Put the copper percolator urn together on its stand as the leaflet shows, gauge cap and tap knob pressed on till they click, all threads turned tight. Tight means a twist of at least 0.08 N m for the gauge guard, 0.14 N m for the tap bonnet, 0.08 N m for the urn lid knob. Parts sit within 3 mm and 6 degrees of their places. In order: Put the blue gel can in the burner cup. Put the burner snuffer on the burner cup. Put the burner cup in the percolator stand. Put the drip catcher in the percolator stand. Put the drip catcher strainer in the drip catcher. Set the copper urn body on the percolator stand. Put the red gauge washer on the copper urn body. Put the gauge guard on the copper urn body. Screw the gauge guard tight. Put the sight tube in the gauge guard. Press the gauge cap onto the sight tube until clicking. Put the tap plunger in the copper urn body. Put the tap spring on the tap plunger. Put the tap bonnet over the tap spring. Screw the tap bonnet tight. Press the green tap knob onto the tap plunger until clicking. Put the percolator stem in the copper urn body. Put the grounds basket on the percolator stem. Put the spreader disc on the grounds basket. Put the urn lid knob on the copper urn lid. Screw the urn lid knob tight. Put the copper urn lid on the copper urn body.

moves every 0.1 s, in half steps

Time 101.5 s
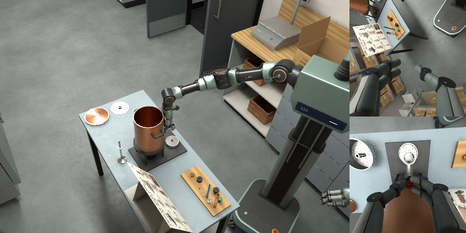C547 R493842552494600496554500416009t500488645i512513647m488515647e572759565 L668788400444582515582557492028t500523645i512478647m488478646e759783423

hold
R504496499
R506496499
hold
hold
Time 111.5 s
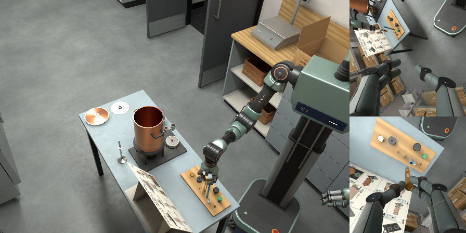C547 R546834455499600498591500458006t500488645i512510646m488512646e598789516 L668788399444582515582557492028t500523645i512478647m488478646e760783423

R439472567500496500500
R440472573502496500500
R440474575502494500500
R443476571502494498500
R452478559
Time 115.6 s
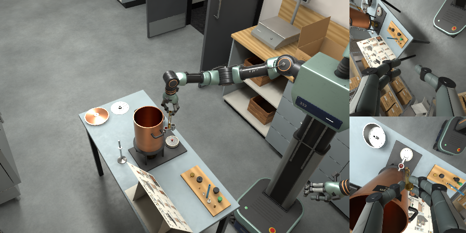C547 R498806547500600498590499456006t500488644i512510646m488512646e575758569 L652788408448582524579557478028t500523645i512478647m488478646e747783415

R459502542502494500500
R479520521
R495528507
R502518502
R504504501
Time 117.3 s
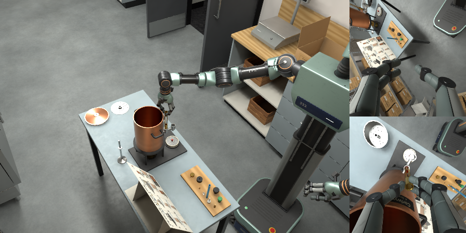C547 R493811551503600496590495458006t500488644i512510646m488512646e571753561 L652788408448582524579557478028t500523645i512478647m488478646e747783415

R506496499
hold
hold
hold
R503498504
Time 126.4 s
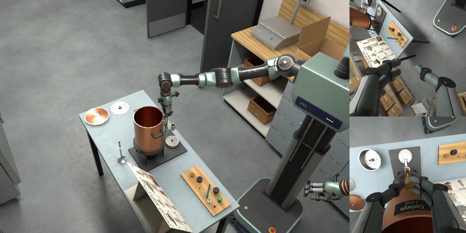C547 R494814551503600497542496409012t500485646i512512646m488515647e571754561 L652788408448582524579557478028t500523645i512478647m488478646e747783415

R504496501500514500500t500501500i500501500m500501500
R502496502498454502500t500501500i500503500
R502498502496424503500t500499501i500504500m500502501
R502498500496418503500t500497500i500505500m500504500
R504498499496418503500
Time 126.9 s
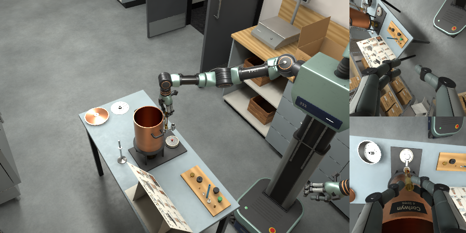C547 R493814551503600496570495429015t500484646i512515647m488517648e571754561 L652788408448582524579557478028t500523645i512478647m488478646e747783415

R504496499499426504500t500497500i500501500
R504496501498452502500m500500499
hold
Rm500498500
R504498499m500499500
hold
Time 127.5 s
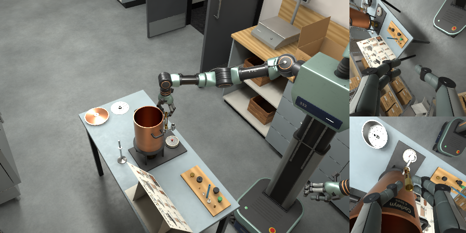C547 R494814552504600496590495457019t500481646i512517647m488518647e571754561 L652788408448582524579557478028t500523645i512478647m488478646e747783415

R504498499500506500500t500505500i500496500m500496500
R504496499502532500500t500506500i500495500m500495500
R504496499504562499500t500506500i500495500m500495500
R504498499504580497500t500502500i500495500m500494500
R504498499502582498500t500501499i500495500m500499499
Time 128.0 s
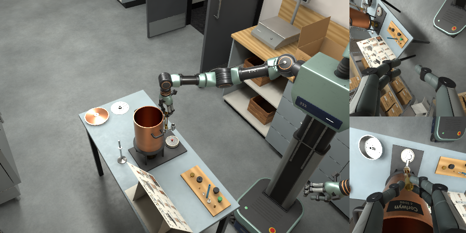C547 R494814551503600497567495426010t500486647i512512647m488514647e571754561 L652788408448582524579557478028t500523645i512478647m488478646e747783415

R504498499502580498500t500505498i500499499m500497498
R502498502502570498500t500506498i500499499m500497499
R502498500500516500500t500502499i500500499m500499500
R502496500498454502500t500498501i500501501m500501501
R504496499496424503500t500497500i500502500m500502500
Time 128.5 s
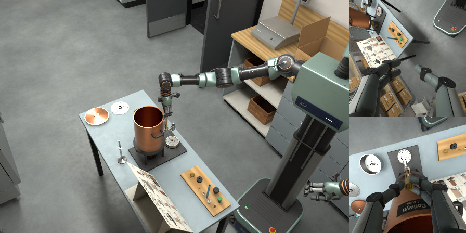C547 R494814551503600496544495410011t500485646i512512647m488514647e571754561 L652788408448582524579557478028t500523645i512478647m488478646e747783415

R504498499496416503500t500496500i500503500m500504500
R504498501498418502500t500495500i500504500m500505500
R504496499499430504500t500507499i500495499m500494499
R504496499500486502500t500507499m500493499
R502498502502546498500
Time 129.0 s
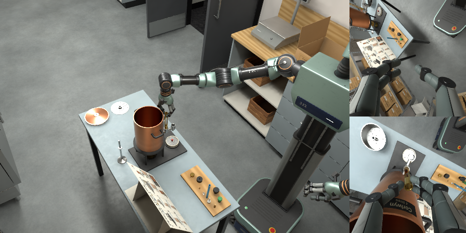C547 R494814551503600496585496447011t500485646i512512647m488513647e571755561 L652788408448582524579557478028t500523645i512478647m488478646e747783415

R504498501502576498500t500502499i500499500m500499500
R504498501502582498500t500506497i500498499m500496498
R504498501504580497500t500510496i500495498m500493497
R504498499502570498500t500509497
R502496500500516500500t500502500i500498500m500498500
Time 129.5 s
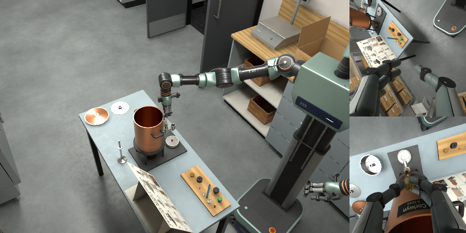C547 R494814551503600496531496405008t500487646i512511646m488513647e572755562 L652788408448582524579557478028t500523645i512478647m488478646e747783415

R502496500498454502500t500498500i500501500m500501500
R504498499498424502500t500496500i500502500m500503500
R504498499496416503500t500496500i500504500m500504500
R502498500496418503500t500496500i500504500m500505500
R502496502499430504500t500506500i500495500m500495500
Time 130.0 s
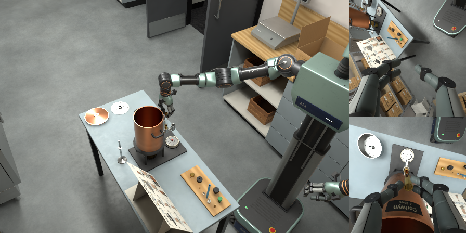C547 R494814551503600496579495439017t500482646i512515647m488517647e571754561 L652788408448582524579557478028t500523645i512478647m488478646e747783415

R504496501500486502500i500494500m500494500
R504496501502548498500
R504498499502576498500t500503499i500498499m500498499
R504498499504582497500t500506497i500496498m500495498
R504498499504582497500t500510495i500493497m500492497
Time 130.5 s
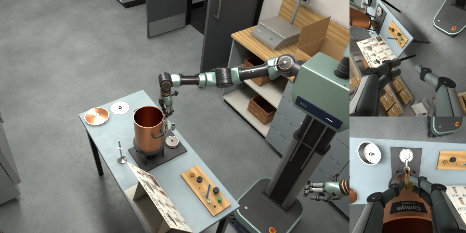C547 R494814551503600496555495417009t500486646i512511647m488514647e571754561 L652788408448582524579557478028t500523645i512478647m488478646e747783415

R504498499502570498500t500509496i500494497m500493497
R504496499500514500500t500502499i500498499m500498499
R502496500498454502500t500498501i500501501m500502501
R502496500496424503500t500497501i500503501m500503501
R504496499496418503500t500496500i500504500m500504500
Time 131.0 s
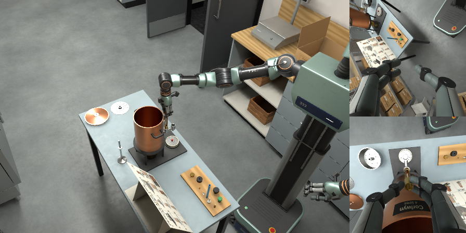C547 R494814551503600496557495418012t500484647i512513648m488514648e571754561 L652788408448582524579557478028t500523645i512478647m488478646e747783415

R504498499496416503500t500495500i500504500m500505500
R504498501498432502500t500508499i500493499m500493499
R502498502500486502500t500507499i500493499m500493499
R504498501502546500500t500508499
R504496501502574498500t500504498i500498499m500498499
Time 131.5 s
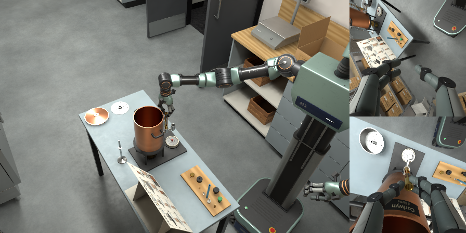C547 R494814551503600496577495437009t500486647i512511647m488513647e571754561 L652788408448582524579557478028t500523645i512478647m488478646e747783415

R504496501504582497500t500507497i500495498m500495498
R504498499504582497500t500511495i500492497m500492497
R504498499502570498500t500510496i500493497m500492497
R504496499500512500500t500503499i500498499m500498499
R502496500498454502500t500498500i500502500m500502500
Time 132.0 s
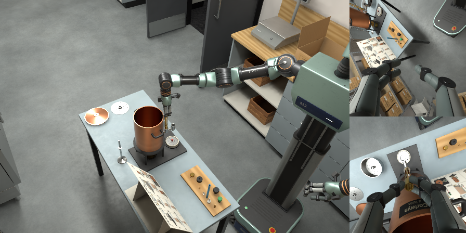C547 R494814551503600496533496406008t500487646i512511647m488513647e571755561 L652788408448582524579557478028t500523645i512478647m488478646e747783415

R502496500496426503500t500497500i500503500m500503500
R504496499496416503500t500496500i500504500m500504500
R504496499498418502500t500495500i500504500m500505500
R504498501498430502500t500506499i500494499m500494499
R504498501500486502500t500507499i500493499m500494499
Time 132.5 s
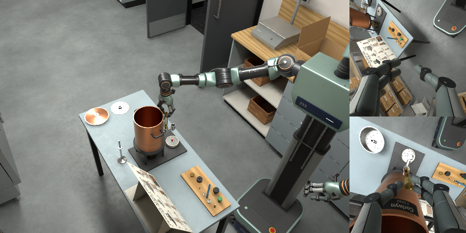C547 R494814551504600496586495450017t500482646i512515647m488517647e571754561 L652788408448582524579557478028t500523645i512478647m488478646e747783415

R504498501502546500500
R504496501502576498500t500502500i500499500m500499500
R504496499502584498500t500505498i500497499m500496499
R504498499504584497500t500510496i500494497m500493497
R502498500502570498500t500509496
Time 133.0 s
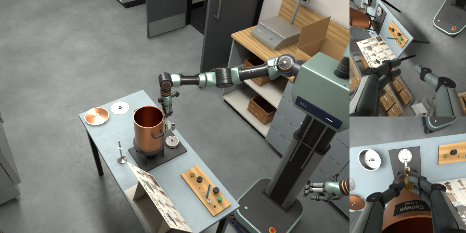C547 R494814551503600497542496409009t500486646i512510647m488513647e571755561 L652788408448582524579557478028t500523645i512478647m488478646e747783415

R502496500500514500500t500502499i500498499m500498499
R502496500498454502500t500498501i500502501m500502501
R502496500496424503500t500497501i500503501m500503501
R502496500496416503500t500496500i500504500m500505500
R504498499498418502500t500495500i500504500m500505500
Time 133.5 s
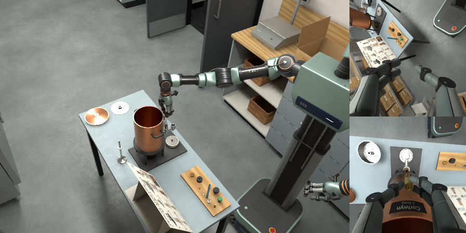C547 R493814551503600496569495428014t500483647i512514648m488515647e571754561 L652788408448582524579557478028t500523645i512478647m488478646e747783415

R504498501499430504500t500508499i500493499m500494499
R504498501500484502500t500507499i500493499m500494499
R504496501502546498500t500508499m500494500
R504496499501576496500t500503499i500498499m500499500
R504498499502582498500t500507497i500496498m500496498
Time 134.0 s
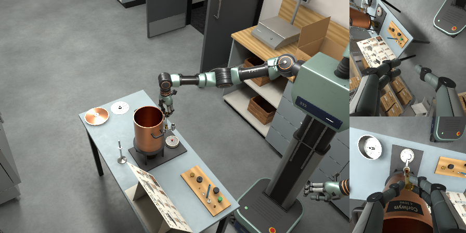C547 R494814551504600496567495426009t500486647i512511647m488514647e571754561 L652788408448582524579557478028t500523645i512478647m488478646e747783415

R504498499504582497500t500511495i500493497m500493497
R504496499504568497500t500510496
R504496499500514500500t500502500i500498500m500498500
R502496500498454502500t500498501i500501501m500501501
R502496500497424505500t500497500i500503500m500503500
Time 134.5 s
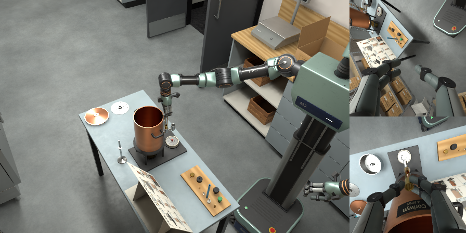C547 R494814551503600496545495411010t500486647i512512648m488514647e571754561 L652788408448582524579557478028t500523645i512478647m488478646e747783415

R504498499497418505500t500496500i500503500m500504500
R504498501498420502500t500495499i500504499m500505500
R504498501498426502500t500497499i500505499m500503500
R504498499498452502500t500499499i500503499m500501499
Rm500499500
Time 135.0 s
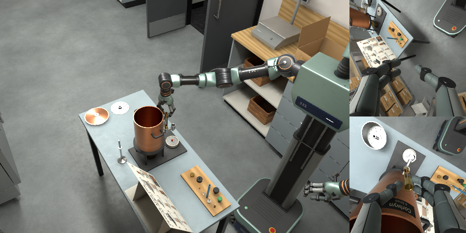C547 R494815551503600496590496456020t500481646i512517647m488518647e571754561 L652788408448582524579557478028t500523645i512478647m488478646e747783415

R504496501t500501500m500499500
R504496501500500500500
hold
hold
R502498500500534498500t500505500i500496500m500495500
R502498500502566498500t500506500i500495500m500494500
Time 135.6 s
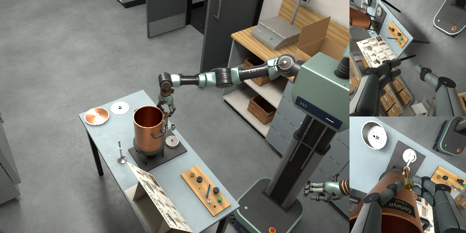C547 R494814551503600496586495449017t500482646i512517647m488517647e571754561 L652788408448582524579557478028t500523645i512478647m488478646e747783415

R504496499504580497500t500506500i500495500
R506496501504582497500t500501500i500495500m500494500
R504496501504584497500t500503499i500499500m500498499
R504498501502570498500t500504498i500499499m500498499
R504498501500514500500t500502499i500500499m500500499
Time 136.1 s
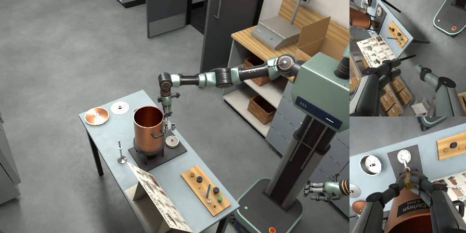C547 R494814551503600497536496407010t500485646i512513647m488512647e571754561 L652788408448582524579557478028t500523645i512478647m488478646e747783415

R504496501498454502500t500499500i500501500m500501500
R504496499496424503500t500497500i500502500m500503500
R504498499496418503500t500496500i500503500m500504500
R504498499499418504500t500496500i500504500m500504500
R504496499499430504500t500506500i500495500m500494500
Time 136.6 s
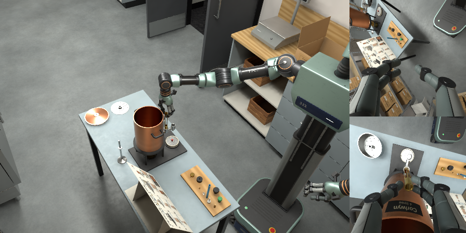C547 R494815551503600496580495440017t500482646i512516647m488516647e571754561 L652788408448582524579557478028t500523645i512478647m488478646e747783415

R504496501500486500500t500506500i500495500m500494500
R504496501502546498500t500507499m500493499
R504498499502576498500t500501499i500494500m500498499
R504498501502584498500t500504499i500499500m500496499
R504498501502584498500t500508497i500496498m500494498
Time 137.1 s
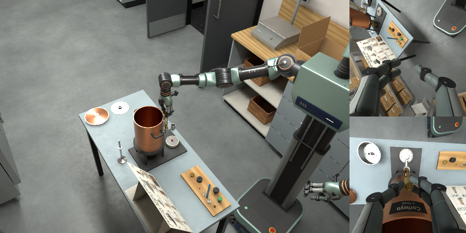C547 R494814551503600496555495417010t500485646i512511647m488513648e571754561 L652788408448582524579557478028t500523645i512478647m488478646e747783415

R504498501502570498500t500508497
R502498500502516500500t500502499i500498499m500498499
R502498500500454502500t500498500i500501501m500501500
R504496499496424503500t500496500i500502500m500503500
R504496501496416503500t500495500i500503500m500504500
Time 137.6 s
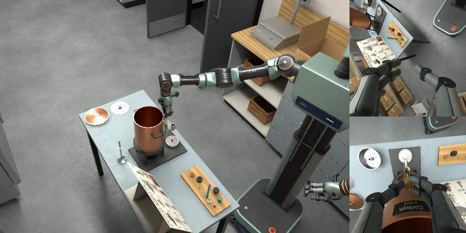C547 R494814551503600496557495418012t500484646i512513647m488514648e571754561 L652788408448582524579557478028t500523645i512478647m488478646e747783415

R502498502496418503500t500495500i500504500m500505500
R502498500498430502500t500507499i500494499m500493499
R504496499500486502500t500507499i500494499m500493499
R504496501502546500500
R504498501502578498500t500502499i500498499m500498499
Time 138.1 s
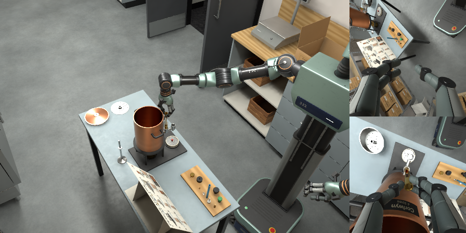C547 R494814551503600496578495438010t500485646i512511647m488513648e571754561 L652788408448582524579557478028t500523645i512478647m488478646e747783415

R504498501502584498500t500506497i500496498m500494497
R504498501504582497500t500510495i500493497m500491496
R502498502504570497500t500509496i500494497m500493497
R502496500500514498500t500502500i500498500m500498500
R504496499498454502500t500498501i500501501m500501501
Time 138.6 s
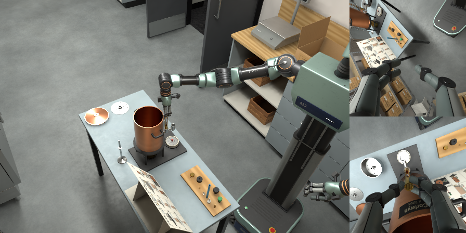C547 R494815551504600496533495406009t500486645i512511646m488512647e571754561 L652788408448582524579557478028t500523645i512478647m488478646e747783415

R504496499497424505500t500496501i500503501m500503501
R502496502496418503500t500496500i500504500m500504500
R502498502498418502500t500496500m500505500
R504498499498432502500t500506499i500493499m500497499
R504498499500486502500t500506499i500494499m500497499
